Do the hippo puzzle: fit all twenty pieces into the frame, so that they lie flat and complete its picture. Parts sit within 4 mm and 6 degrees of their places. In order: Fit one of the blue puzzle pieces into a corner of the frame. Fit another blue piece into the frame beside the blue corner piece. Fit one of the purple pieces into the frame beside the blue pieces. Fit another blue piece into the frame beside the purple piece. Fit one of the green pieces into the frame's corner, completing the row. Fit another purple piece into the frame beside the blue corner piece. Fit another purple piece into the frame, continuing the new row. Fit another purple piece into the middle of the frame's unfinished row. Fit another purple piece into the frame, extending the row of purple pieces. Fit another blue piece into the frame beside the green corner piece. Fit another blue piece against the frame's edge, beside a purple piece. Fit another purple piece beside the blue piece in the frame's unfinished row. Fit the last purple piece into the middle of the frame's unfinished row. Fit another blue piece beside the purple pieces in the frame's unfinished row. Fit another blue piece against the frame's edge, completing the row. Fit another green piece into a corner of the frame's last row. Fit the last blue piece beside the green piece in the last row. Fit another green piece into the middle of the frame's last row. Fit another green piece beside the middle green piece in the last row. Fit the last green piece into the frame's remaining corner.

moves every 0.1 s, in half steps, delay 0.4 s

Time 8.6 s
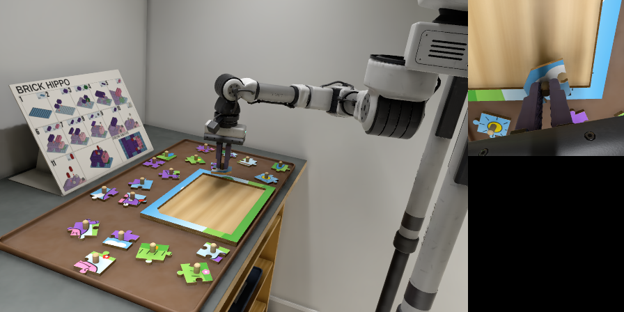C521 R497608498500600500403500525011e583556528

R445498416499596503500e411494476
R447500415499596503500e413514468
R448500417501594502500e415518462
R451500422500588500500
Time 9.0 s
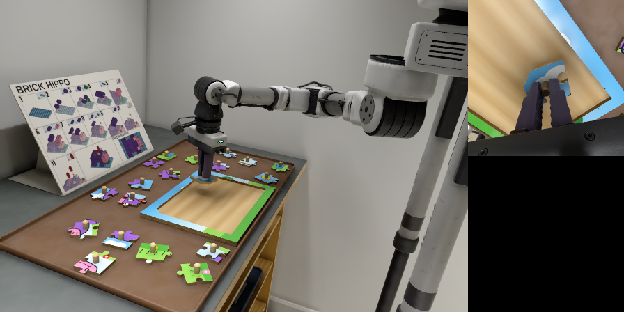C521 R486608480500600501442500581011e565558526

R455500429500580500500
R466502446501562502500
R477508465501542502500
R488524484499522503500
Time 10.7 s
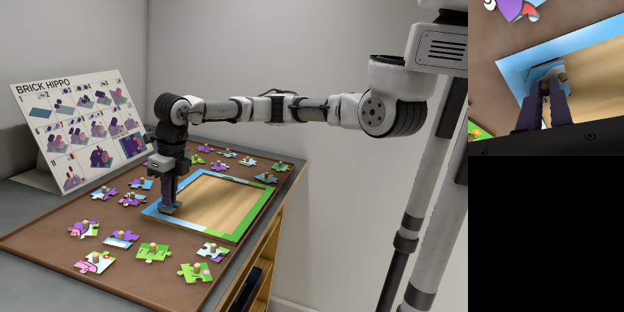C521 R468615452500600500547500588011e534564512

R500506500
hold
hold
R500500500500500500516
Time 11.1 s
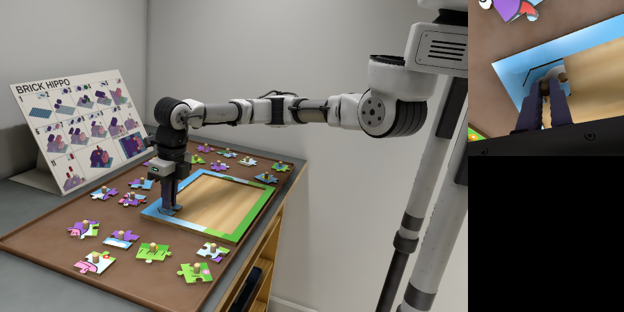C521 R468618452500600500547500588011e535565512

hold
hold
hold
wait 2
R500488500
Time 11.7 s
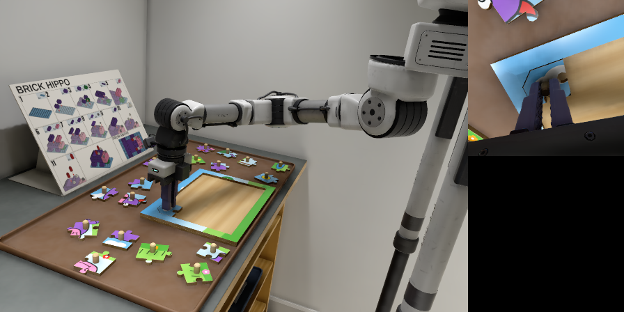C521 R468618452500600500547500588012e535565512

R500464500
R488456503500504500500e489484497
R467468510500510500500e479488489
R440486520499520498500
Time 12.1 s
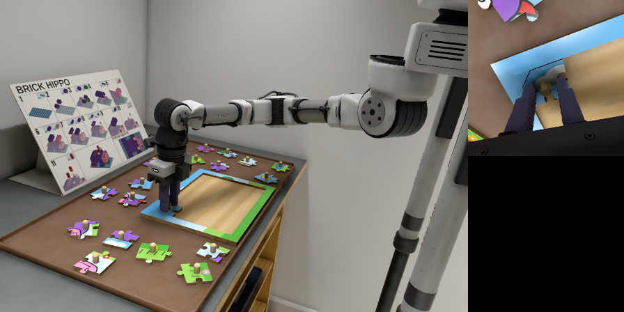C521 R468618452500600500547500588027e535565512

R415496529500528500500
R396498536501534502500
R386498540501536502500
R388498539500536500500
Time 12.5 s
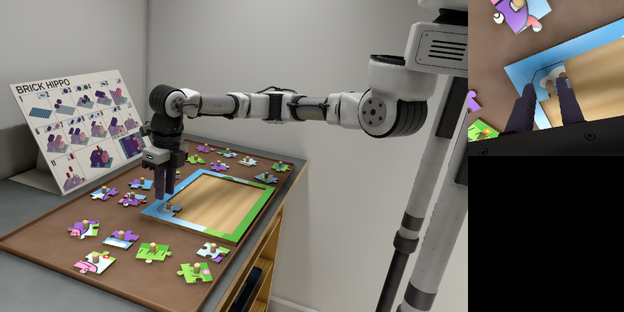C521 R464611454500600500551500586027e533562511

R393498536501534502500
R411500530501528502500
R434500523501520502500
R462500514501512502500
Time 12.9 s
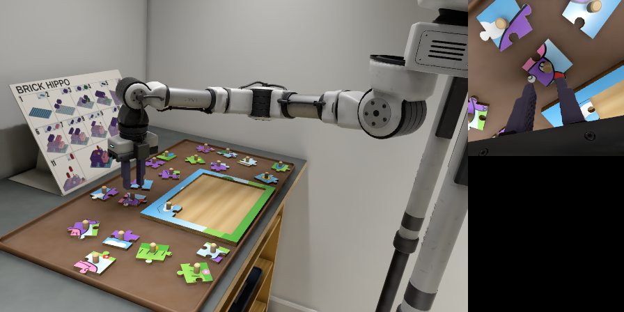C521 R442610462501600499571500570027e522559503

R484500505
hold
hold
hold
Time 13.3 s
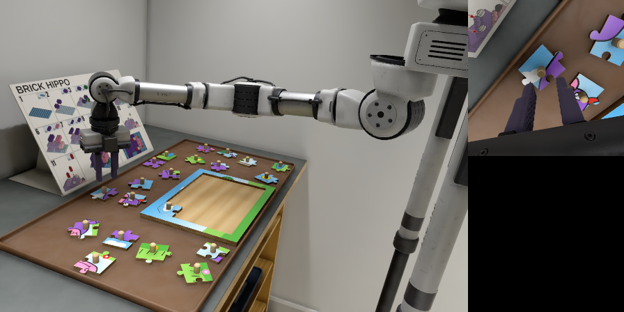C521 R425611467501600499583499556027e511555492

R500522500
R499544503
R501548502
R500538500
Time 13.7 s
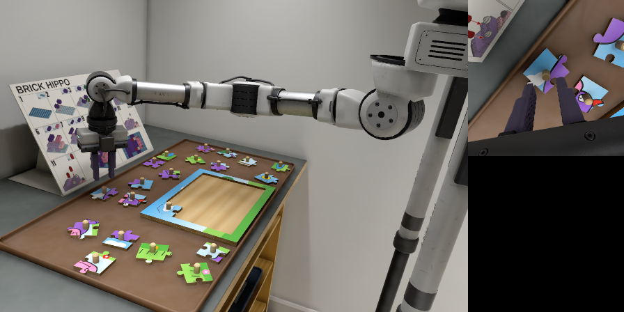C521 R424611468501600500583500555027e510554491

R500522500
hold
hold
R500498500500500500473
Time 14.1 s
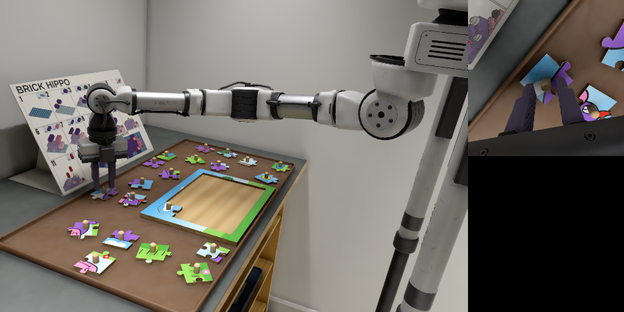C521 R424618468501600500583499556027e510558490

hold
hold
hold
hold
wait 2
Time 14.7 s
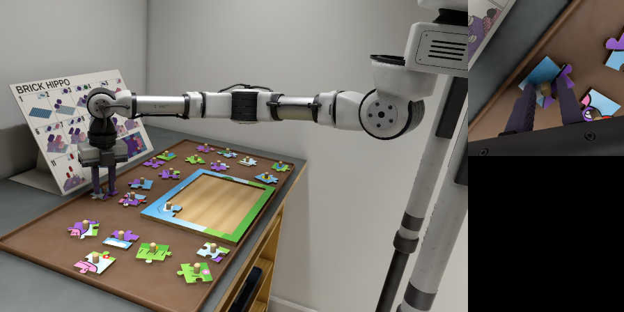C521 R424620468501600500583499556027e510559490

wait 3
R500474500
R504450500
R525446499
R552460497e535500544
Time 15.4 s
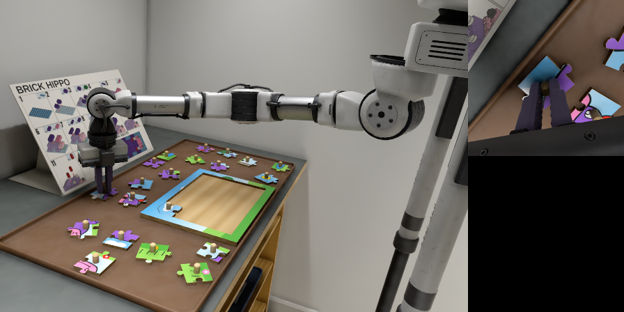C521 R424620468501600500583499555011e510559490

R582480498500498500500
R605496496
R621502493499498498500
R628504492
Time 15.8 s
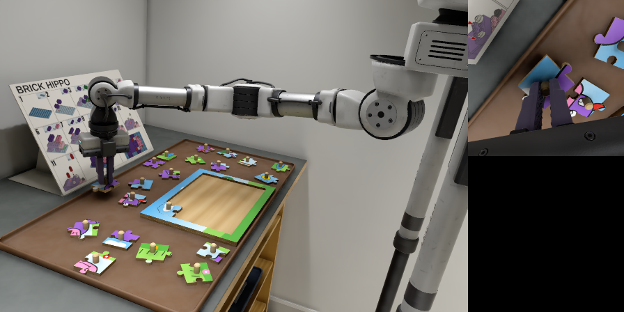C521 R426612468500600500583500556011e512555493

R624504494501498497500
R611504495e573496548
R586504496499498498500e556484536
R559510498
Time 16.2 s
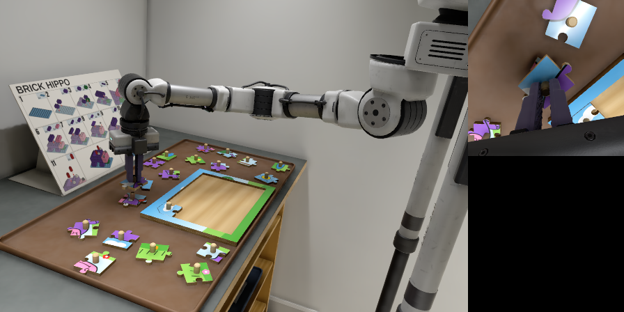C521 R447609467499600500583501556011e526559507

R530526499
R509536499
R502526499
R500510500
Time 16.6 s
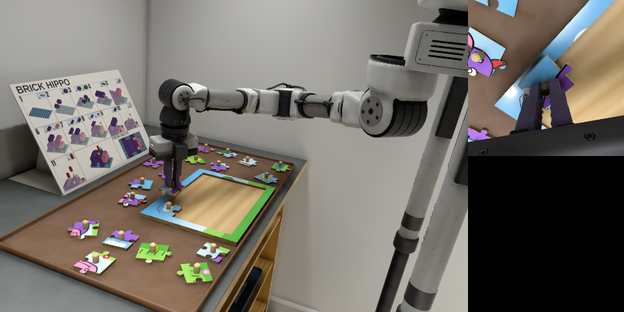C521 R469610465499600500582501557011e542560517

hold
hold
hold
hold
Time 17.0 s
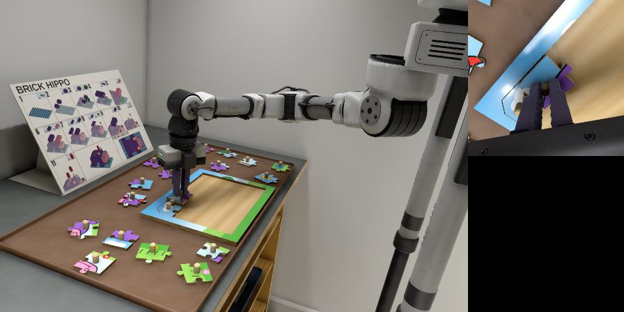C521 R473615465500600500582500558011e545562518

R501504502
R501508502
R500512500
R500512500
R500508500
hold
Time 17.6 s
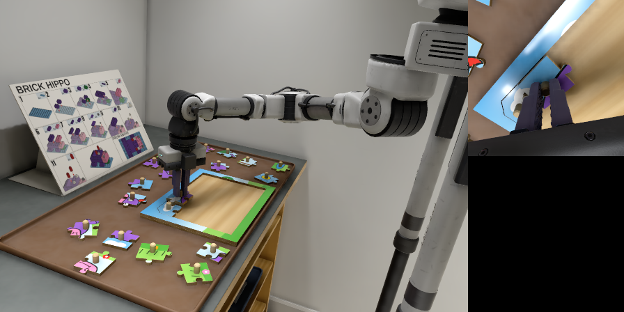C521 R473616465500600500582500558011e545563518

hold
R500500500500500500516
hold
hold
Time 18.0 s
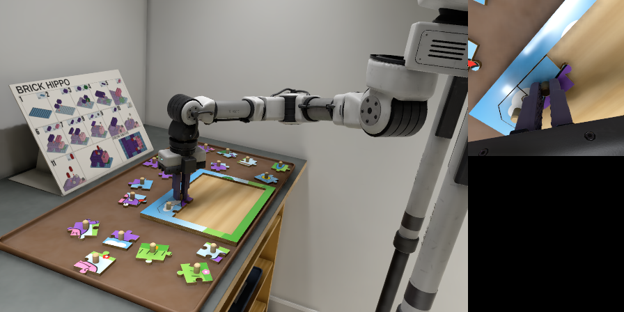C521 R473618465500600500582500558011e546564518

hold
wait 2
R498496501
R500476500
R498456497500498500500
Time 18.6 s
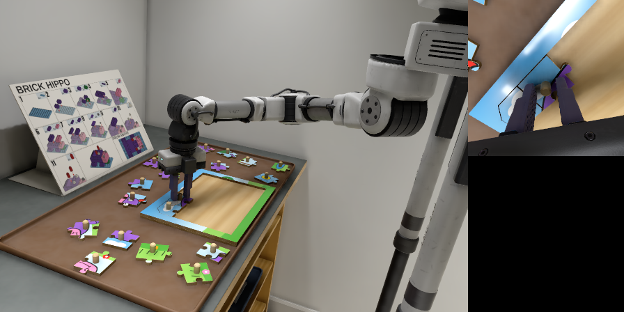C521 R473618465500600500582500558026e546564518

R490462480500492500500
R481480460499482498500
R469494440501472497500
R458498422500464500500
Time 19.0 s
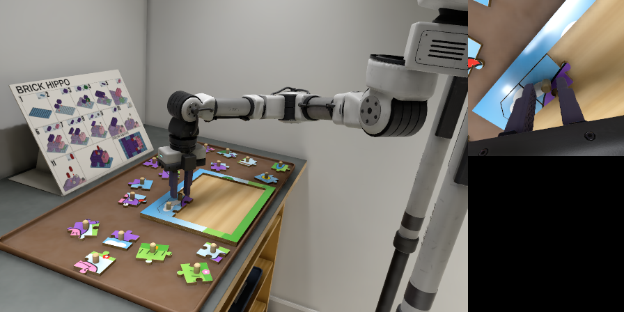C521 R473614465500600500582500558027e545563518

R455500408500458500500
R453500405500456500500e423498441
R452500403500456500500
R450500404498456501500
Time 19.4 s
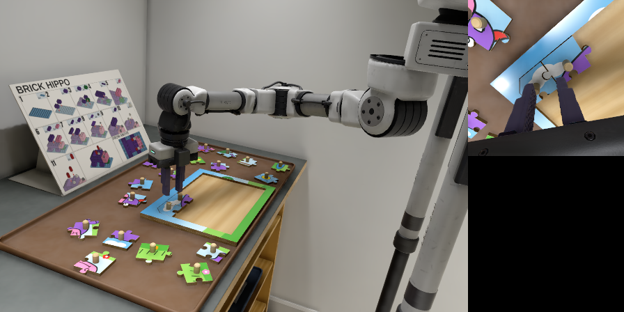C521 R468610455501600500571499570027e537559515

R453498409498458501500
R458498418501464502500
R469500437501472502500
R480500458498482501500
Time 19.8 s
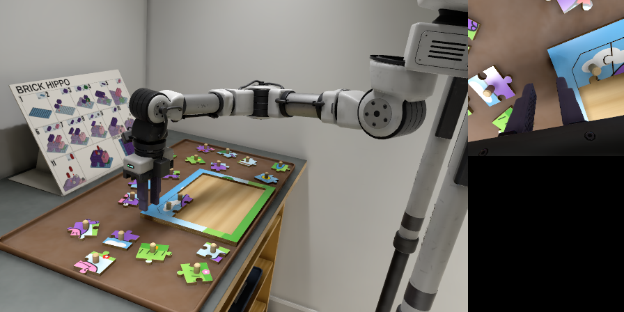C521 R459611438501600500549499587027e520558502

R489500481498490501500
R496498493
hold
hold
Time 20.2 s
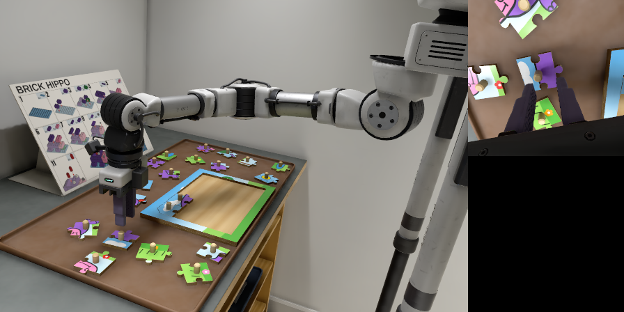C521 R450611420501600501524499597027e508555488

R499522503
R499544503
R501548502
R501536502
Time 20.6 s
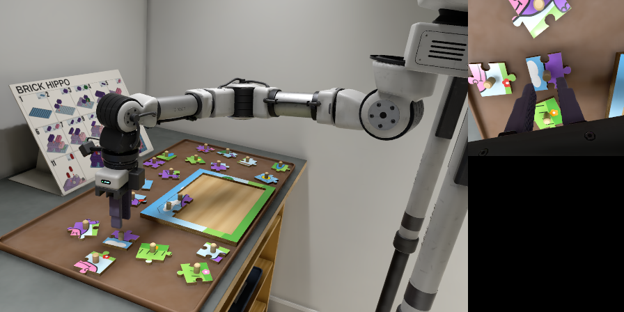C521 R449610418500600500519500598027e507555485

R501518502
R500508500
hold
R500500500500500500473
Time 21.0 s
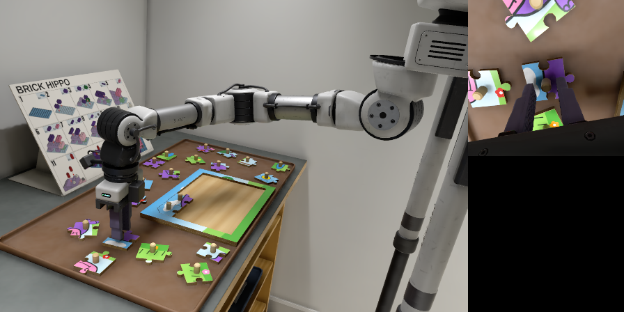C521 R449618418500600500519500598027e507558485

hold
hold
hold
hold
hold
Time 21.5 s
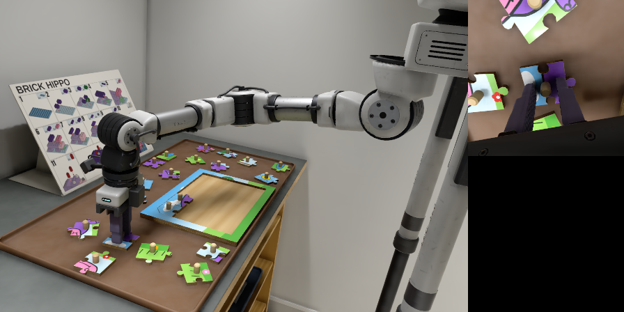C521 R449620418500600500519500598027e508559485

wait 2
R500474500
R501450502500504500500
R510448517500516500500
R519462540500532500500e523496535
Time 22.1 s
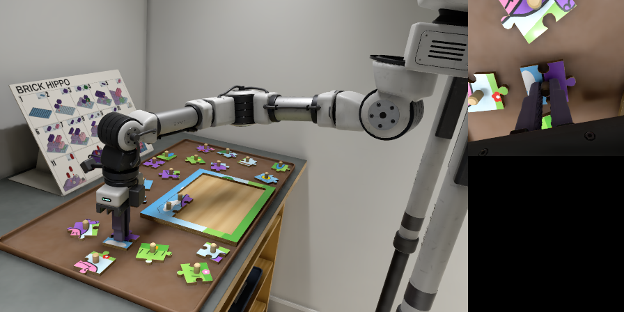C521 R449620418500600500520500598011e508559485

R532480565500550500500
R540494583500566500500
R545502595500576500500
R548502600499580498500
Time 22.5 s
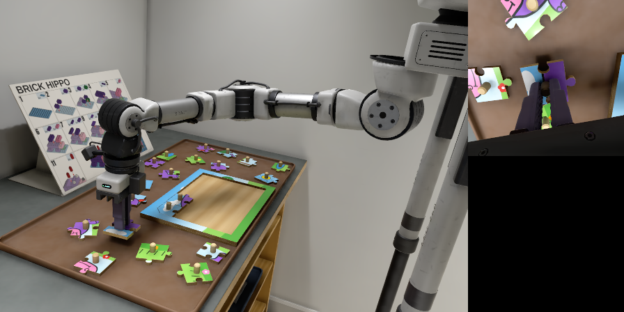C521 R450612420500600500524500597011e508555487

R549500601499582498500
R549500601502582499500
R549500601502582499500e586520554
R548500600502580499500e587502553
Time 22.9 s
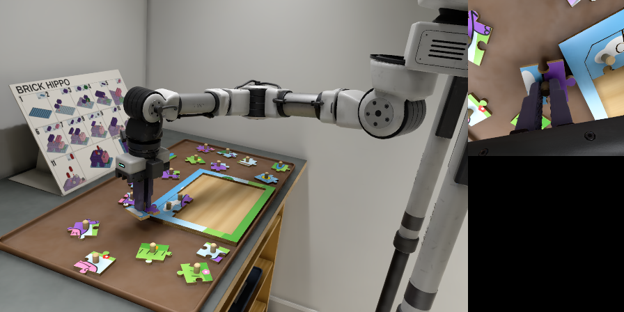C521 R457609433500600500559500581011e519558501

R546500593500576500500e581480547
R541500585500568500500e573484536
R532504565500552500500
R521510543500536500500
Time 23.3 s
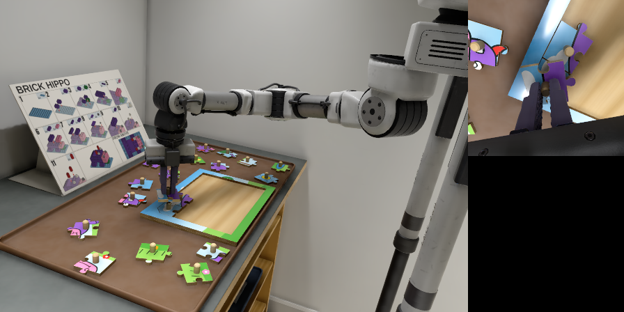C521 R468609458500600500597500525011e537561514

R511524522502518499500
R502534508
R500526500
R499510498
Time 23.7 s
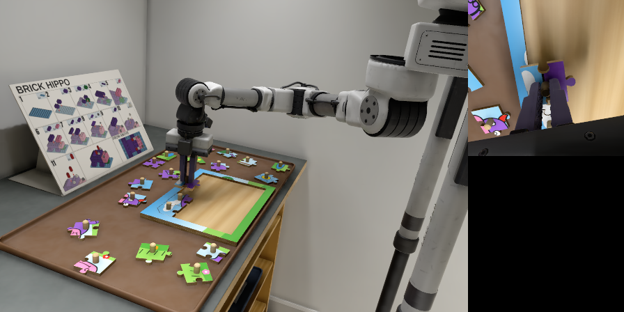C521 R477610475500600499597500476011e553559522

hold
hold
hold
R499502498
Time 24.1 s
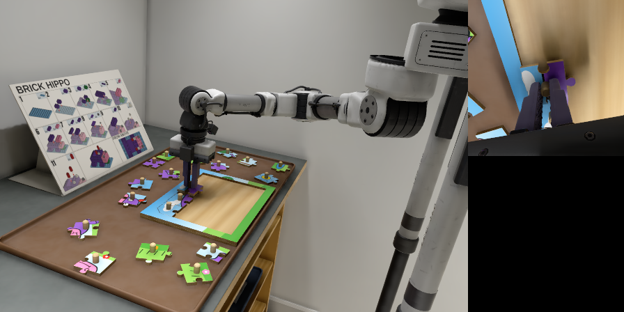C521 R478615478500600500595500468011e556562522

R499506498
R500510500
R500510500
R500510500
R500508500
hold
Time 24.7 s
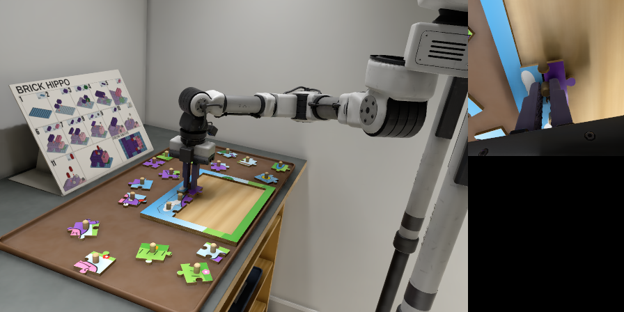C521 R478616478500600500595500469011e556562522

R500502500
hold
hold
R500502500500500500516
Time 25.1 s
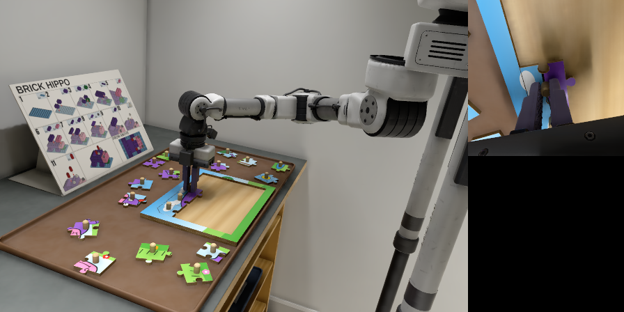C521 R478618478500600500595500469011e556563522

hold
hold
hold
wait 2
R500488500
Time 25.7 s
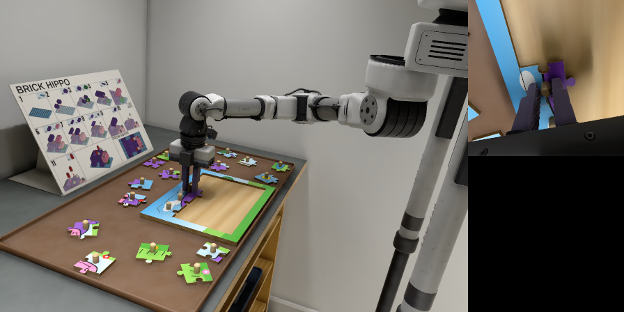C521 R478618478500600500595500469023e556563522

R500464500
R489454502
R467468508500502500500
R438486513500504500500
R411496523500504500500
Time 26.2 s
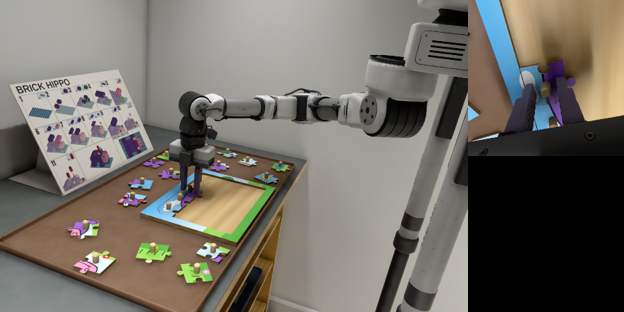C521 R478617478500600500595500469027e556563522

R394498526500504500500
R390498526500506500500
R404498522
R429500517501502502500
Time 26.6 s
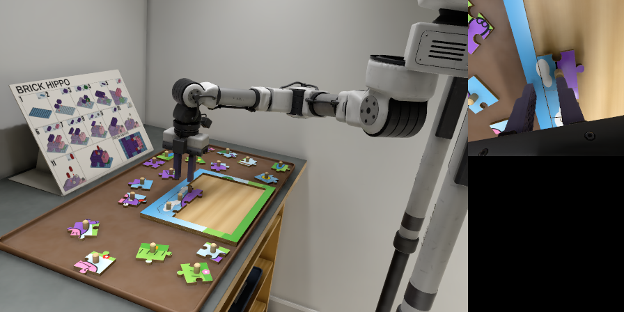C521 R474611479500600500595500468027e550559521

R458500511
R482500506499502503500
hold
R500500500
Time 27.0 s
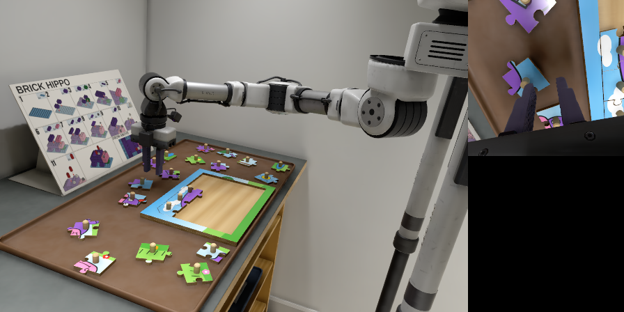C521 R450610485501600499593498464027e534555513

hold
R500510500
R500530500
R498546501
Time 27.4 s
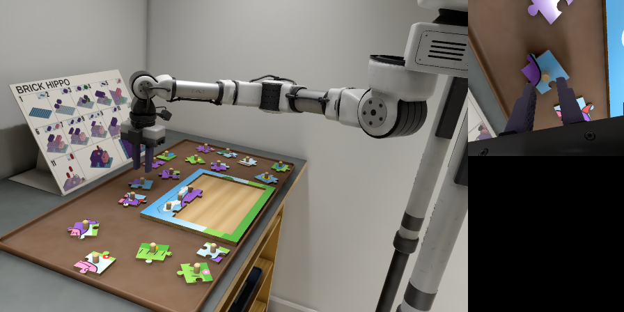C521 R444611487500600499593499463027e530555511

R497544499
R500530500
R502514499
hold
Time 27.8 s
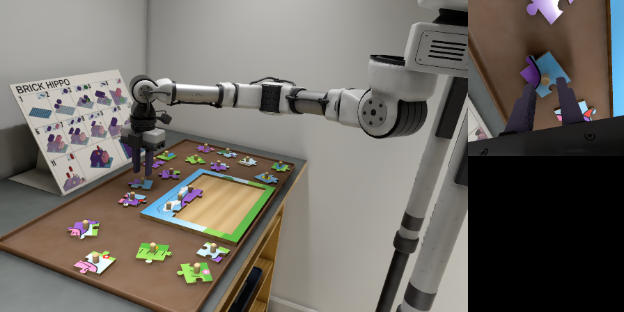C521 R444615486500600499593499463027e530556511

hold
R500500500500500500473
hold
hold
